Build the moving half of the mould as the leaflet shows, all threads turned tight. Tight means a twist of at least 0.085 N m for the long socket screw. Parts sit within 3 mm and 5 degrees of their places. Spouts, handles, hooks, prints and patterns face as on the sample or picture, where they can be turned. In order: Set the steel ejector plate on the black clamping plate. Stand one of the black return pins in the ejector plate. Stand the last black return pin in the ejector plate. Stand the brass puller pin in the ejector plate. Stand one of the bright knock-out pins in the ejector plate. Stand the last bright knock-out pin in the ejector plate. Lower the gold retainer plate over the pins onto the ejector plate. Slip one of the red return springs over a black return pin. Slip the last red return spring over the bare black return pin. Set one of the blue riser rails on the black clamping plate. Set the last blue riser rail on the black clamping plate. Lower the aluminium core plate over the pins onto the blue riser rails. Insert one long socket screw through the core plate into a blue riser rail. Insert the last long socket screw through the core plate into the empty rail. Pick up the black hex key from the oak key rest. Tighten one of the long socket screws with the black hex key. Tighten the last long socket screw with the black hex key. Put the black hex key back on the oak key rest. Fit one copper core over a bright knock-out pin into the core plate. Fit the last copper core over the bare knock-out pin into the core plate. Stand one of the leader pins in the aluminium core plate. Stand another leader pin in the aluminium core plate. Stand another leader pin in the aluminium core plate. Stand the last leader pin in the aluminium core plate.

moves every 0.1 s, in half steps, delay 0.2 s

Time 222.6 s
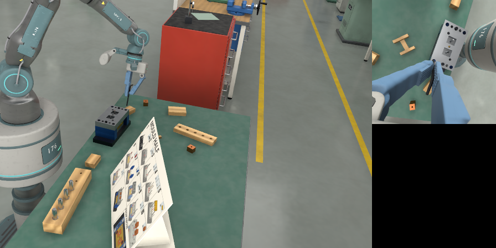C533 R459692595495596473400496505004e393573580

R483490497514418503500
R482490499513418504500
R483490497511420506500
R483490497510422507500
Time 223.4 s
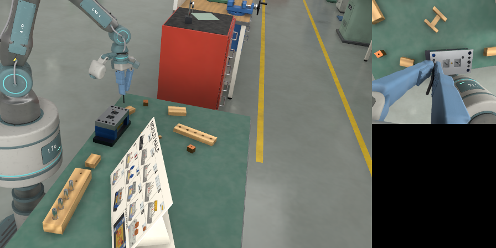C533 R454689595508600495453499412004e379567571

R483492497504436510500
R489492497503454508500
R491496497500470506500
R493496499
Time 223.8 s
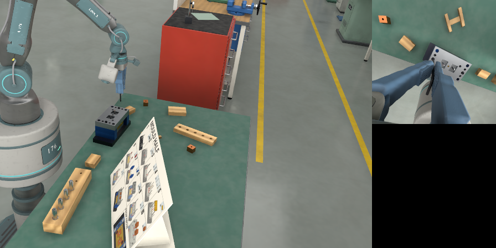C533 R451688595502600501499501400004e379566570

R494498500500494500500
hold
hold
hold
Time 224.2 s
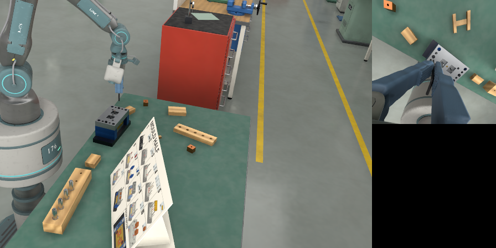C533 R450688595501600501508501400004e379566570

R497504497
R496514499
R497528500
R497534500
R499530499
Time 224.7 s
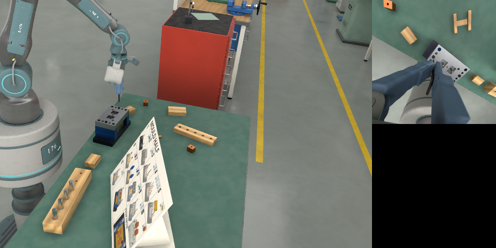C533 R450690595500600501508501400004e380567570

R499518499
R497508497
hold
hold
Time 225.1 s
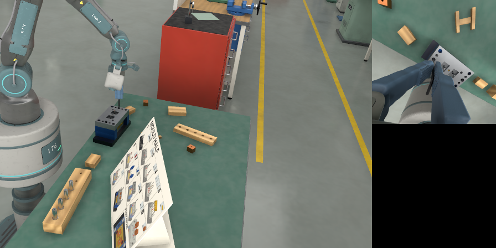C533 R450696595500600501508501400004e384568571

hold
R497500500
R497502500
R497504500500520500500
R497502500500558500500
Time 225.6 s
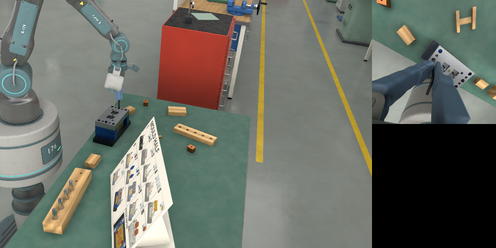C533 R450696595501600501508501400004e384568572

R497502500500588500500
R497500500500598500500
R497500500501600499500
R497500500501600499500
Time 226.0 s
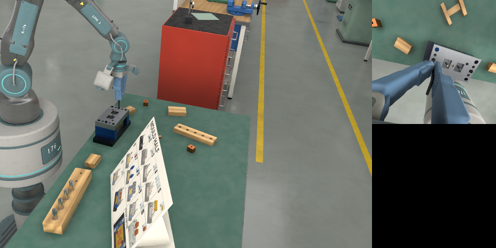C533 R450697595501600500459500409004e384568572

R497500500501600499500
R499500501501592501500
R500500500501568501500
R499500501500546500500
